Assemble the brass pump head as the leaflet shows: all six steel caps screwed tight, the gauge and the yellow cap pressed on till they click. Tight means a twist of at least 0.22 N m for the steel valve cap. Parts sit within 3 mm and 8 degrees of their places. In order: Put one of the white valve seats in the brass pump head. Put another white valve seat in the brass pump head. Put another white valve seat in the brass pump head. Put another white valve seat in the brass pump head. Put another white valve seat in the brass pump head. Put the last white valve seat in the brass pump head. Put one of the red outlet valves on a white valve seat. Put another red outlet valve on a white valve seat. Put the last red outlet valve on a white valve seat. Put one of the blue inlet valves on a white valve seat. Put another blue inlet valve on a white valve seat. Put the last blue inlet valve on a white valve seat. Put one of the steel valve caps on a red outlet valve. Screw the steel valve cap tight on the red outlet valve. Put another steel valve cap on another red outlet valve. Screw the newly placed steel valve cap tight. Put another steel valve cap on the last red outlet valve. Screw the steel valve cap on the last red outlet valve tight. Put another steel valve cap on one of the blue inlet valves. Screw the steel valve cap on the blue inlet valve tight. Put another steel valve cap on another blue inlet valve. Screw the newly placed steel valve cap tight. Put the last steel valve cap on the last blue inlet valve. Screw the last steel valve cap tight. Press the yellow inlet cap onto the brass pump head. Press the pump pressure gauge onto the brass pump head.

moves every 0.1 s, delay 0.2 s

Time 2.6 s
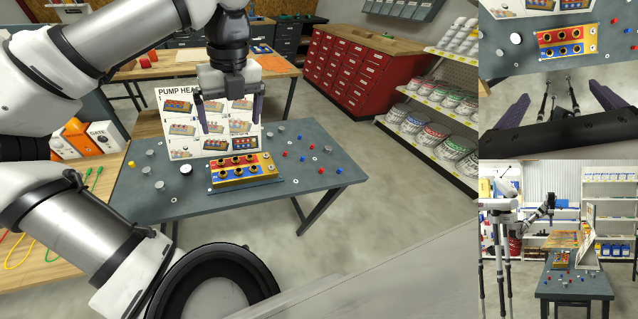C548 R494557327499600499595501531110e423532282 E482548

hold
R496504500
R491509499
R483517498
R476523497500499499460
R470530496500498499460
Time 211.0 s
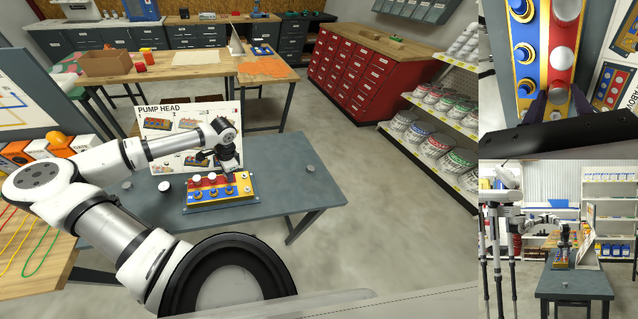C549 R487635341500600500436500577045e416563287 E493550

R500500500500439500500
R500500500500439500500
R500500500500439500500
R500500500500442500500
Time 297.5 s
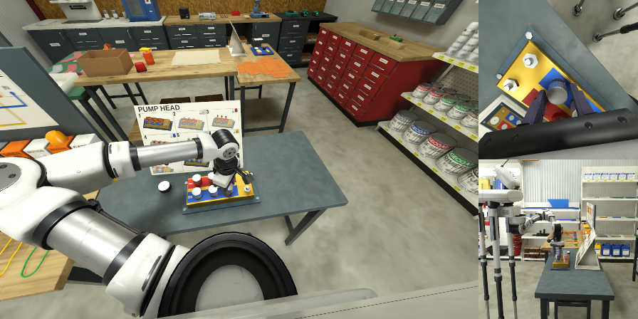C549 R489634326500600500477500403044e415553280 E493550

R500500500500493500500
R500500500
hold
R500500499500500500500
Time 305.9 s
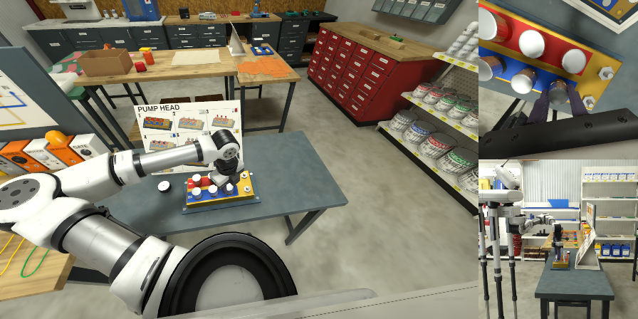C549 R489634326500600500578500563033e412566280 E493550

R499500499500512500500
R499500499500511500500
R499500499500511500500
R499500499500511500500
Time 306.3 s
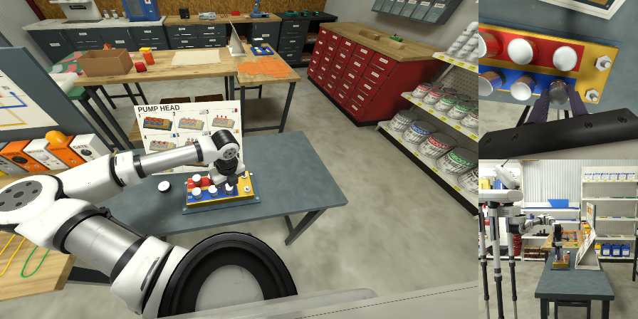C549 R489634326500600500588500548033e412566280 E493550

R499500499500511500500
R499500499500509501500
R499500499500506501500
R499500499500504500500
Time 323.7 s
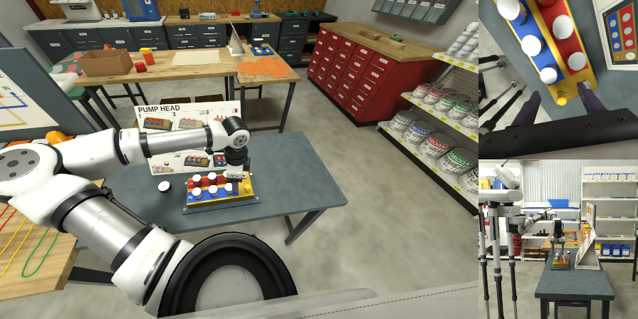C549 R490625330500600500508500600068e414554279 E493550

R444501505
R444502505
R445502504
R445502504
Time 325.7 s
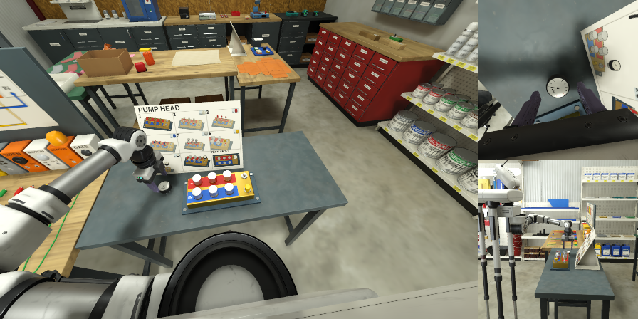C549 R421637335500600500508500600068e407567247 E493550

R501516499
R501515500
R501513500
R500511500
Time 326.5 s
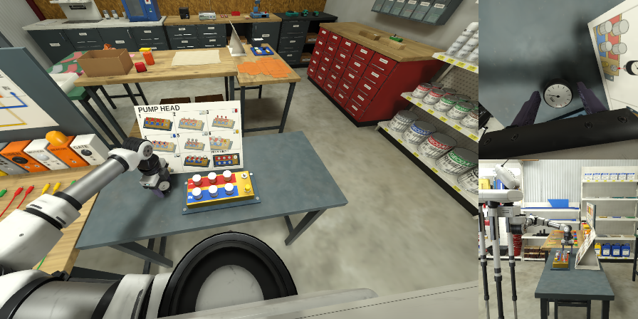C549 R422647335500600500508500600068e406571248 E493550

hold
hold
hold
hold
hold
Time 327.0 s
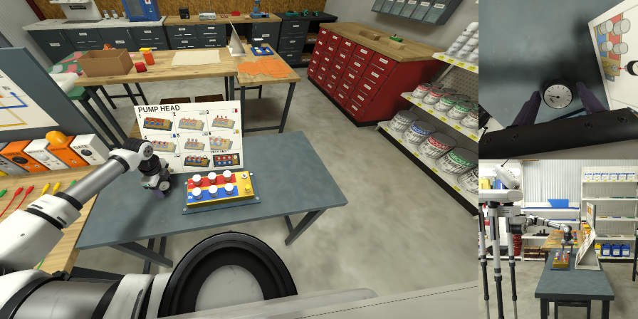C549 R422647335500600500508500600053e406571248 E493550

hold
hold
R500491500
R501480500
R505467500501501500500
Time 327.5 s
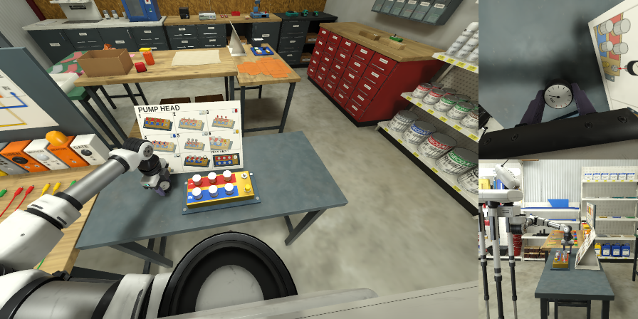C549 R422647335500600499508500600048e406571248 E493550

R512459501501502500500
R524457503500502500500e503480506
R537461505499502500500e503481513
R546470506500502500500
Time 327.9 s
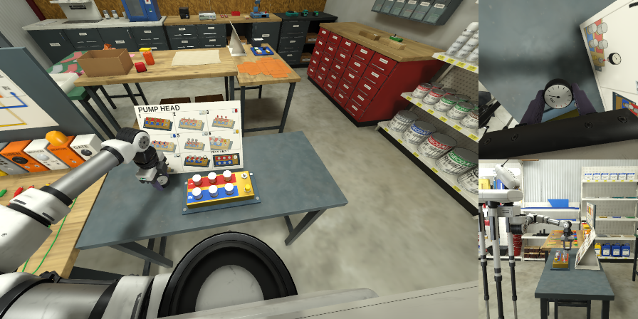C549 R426632335500600501510499600048e407563248 E493550

R552479506500502500500
R556488506500502499500
R557493507500502499500
R557497507500502499500
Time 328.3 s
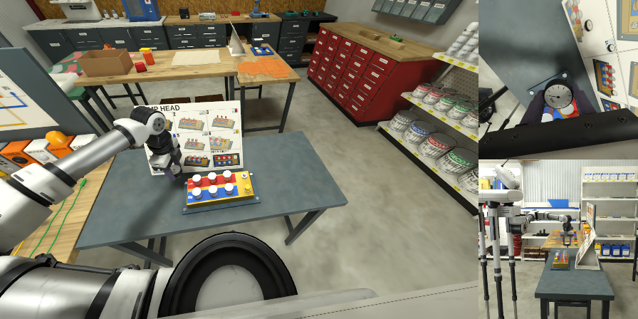C549 R446621338499600500513500599048e409556257 E493550

R557499507500503500500
R557500507
R558501506500502499500
R558501506500502499500
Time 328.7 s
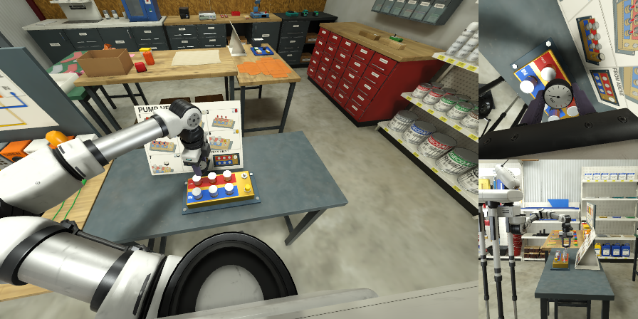C549 R470620341499600500516500599048e413553274 E493550

R557501506500502499500
R551504506500502500500
R543509505500502500500
R528513503
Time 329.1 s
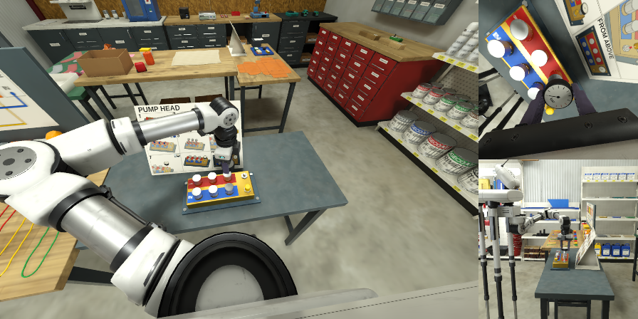C549 R494620343500600500519500598048e422552293 E493550

R513515501
R503510501
hold
R500500500
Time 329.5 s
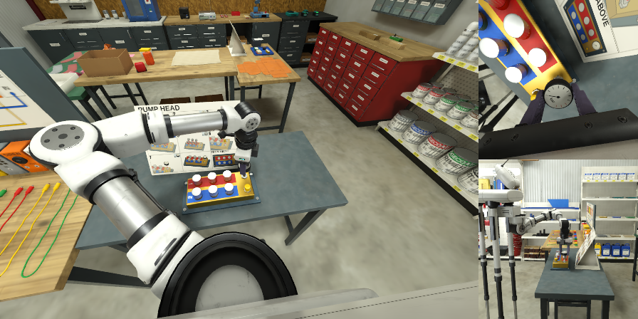C549 R504626344500600500520500598048e426554300 E493550

hold
hold
R500502500500501500500
R500504499
R501505499
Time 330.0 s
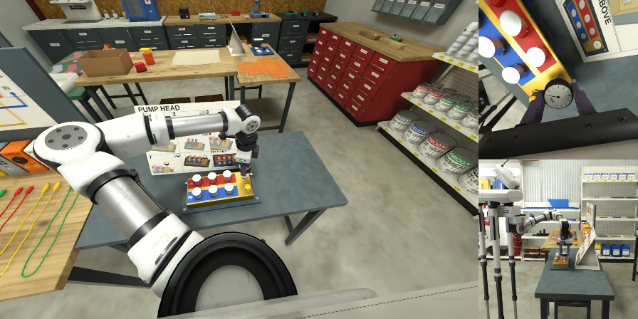C549 R504626344500600500520500598048e426554300 E493550

R501505500
R500505500
R500504500
R500504500
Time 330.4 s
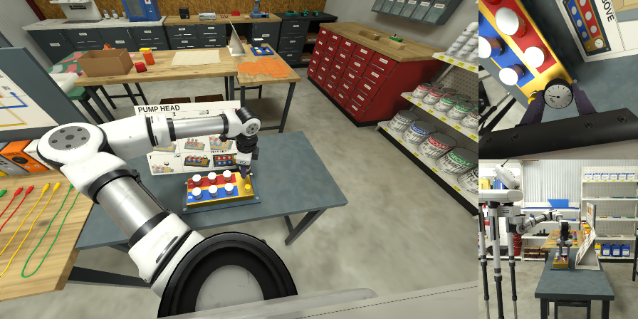C549 R504629344500600500521500598048e426555301 E493550

R500504500
R500505500
R500505500
R500504500
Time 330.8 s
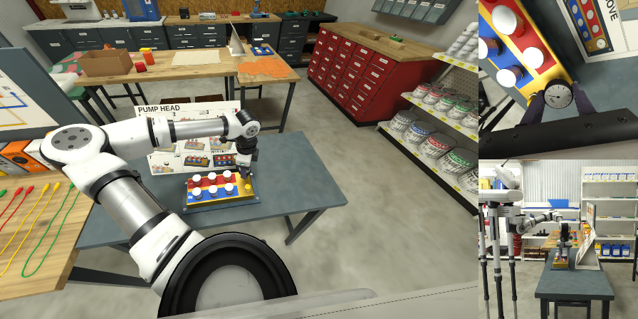C549 R504631344500600500521500598048e426556301 E493550

R500503500
R500503500
R500503500
R500503500
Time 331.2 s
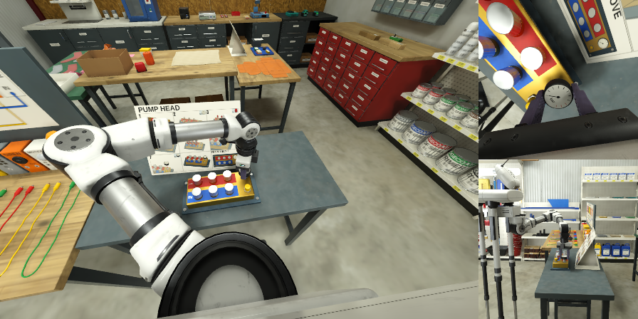C549 R504632344500600500521500598048e426556302 E493550

R500504500
R500505500
R500507500
R500508500
R500509500
R500510500
R500510500
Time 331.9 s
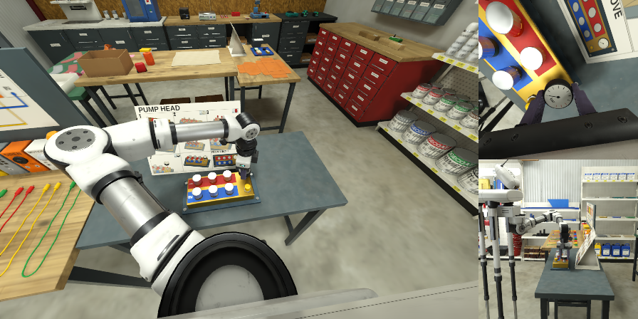C549 R504633344500600500521500598048e426557302 E493550

R500501501
R500501500
hold
hold
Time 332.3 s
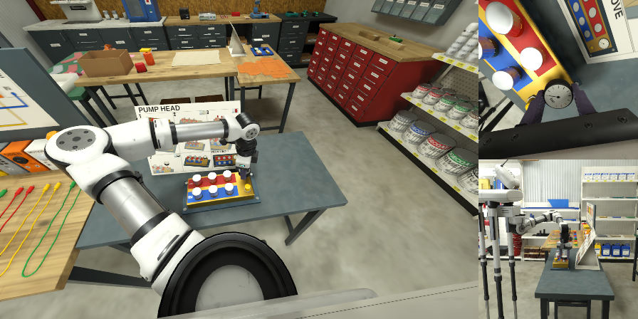C549 R504632344500600500521500598048e426557301 E493550

hold
hold
R501500500
hold
R501498500
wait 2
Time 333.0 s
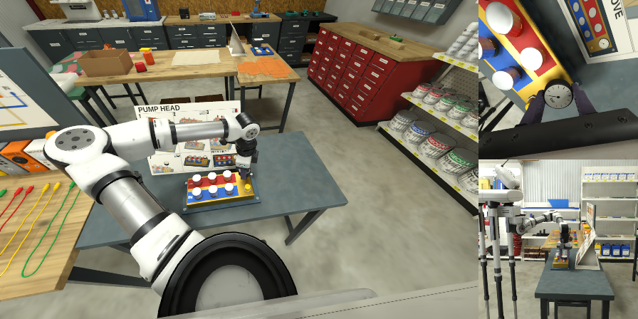C549 R504632344500600500521500598048e426556302 E493550

R500500500
hold
hold
hold
R500500500500500500515
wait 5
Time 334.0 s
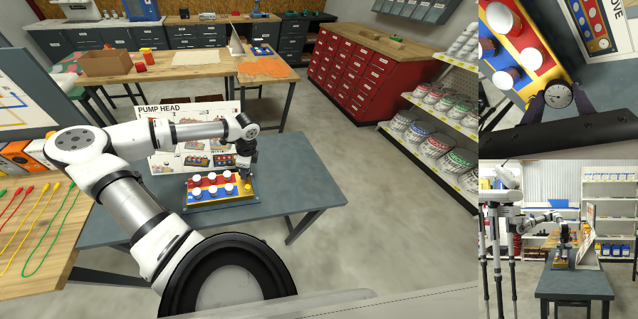C549 R504632344500600500521500598055e426557302 E493550

R500497500
R501490500
R501482499500500500527
R500474499
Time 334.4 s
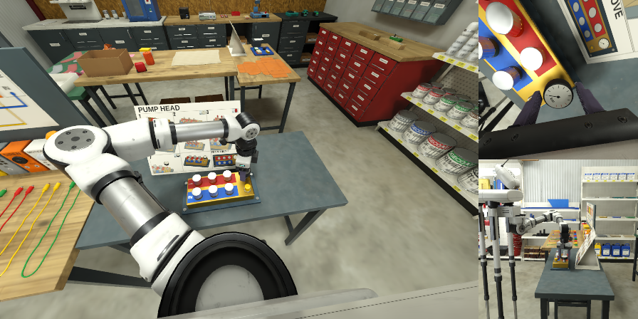C549 R504631344500600500521500598063e426556301 E493550

R500467499
R500460500
R500458500
R500462500
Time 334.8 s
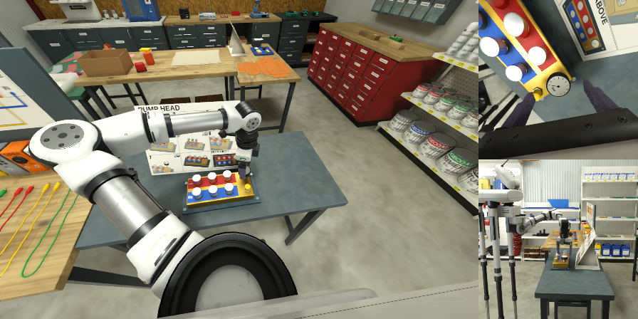C549 R504619344500600500521500598090e427549299 E493550

R500470500e499498498
R500478500e498508502
R500486500e498508503
hold
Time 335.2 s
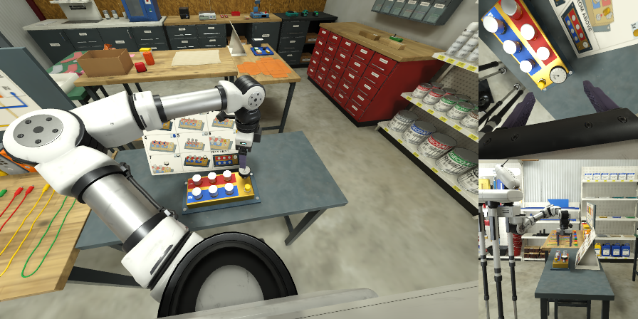C549 R504604344500600500521500598090e427547298 E493550

R501499500
hold
R500500500
hold
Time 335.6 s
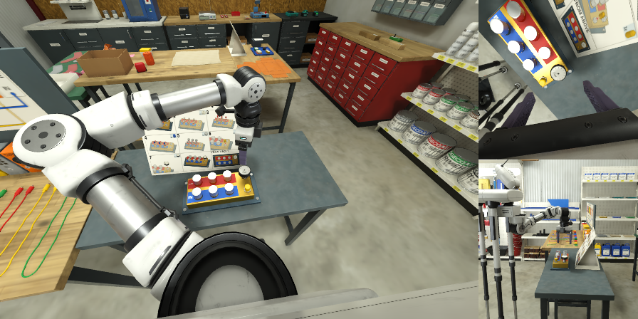C549 R504602344500600500521500598090e427548298 E493550

hold
hold
hold
hold
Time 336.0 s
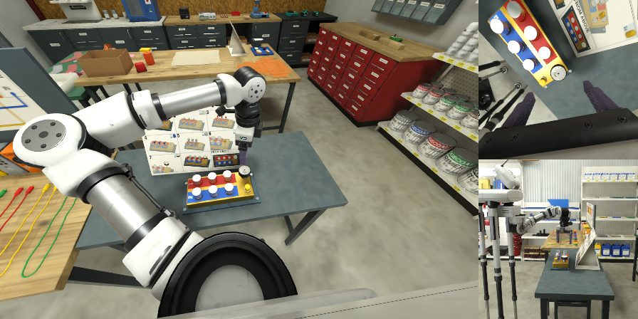C549 R504602344500600500521500598090e427548298 E493550

hold
hold
hold
hold
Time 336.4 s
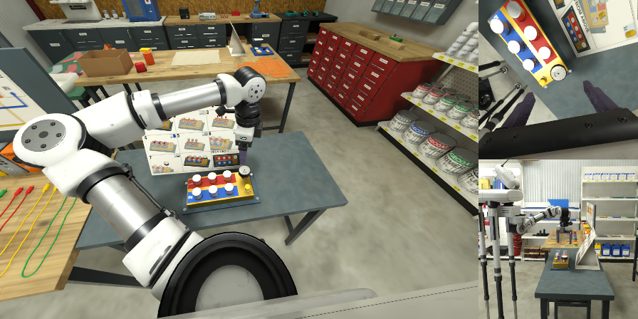C549 R504602344500600500521500598090e427548298 E493550

done
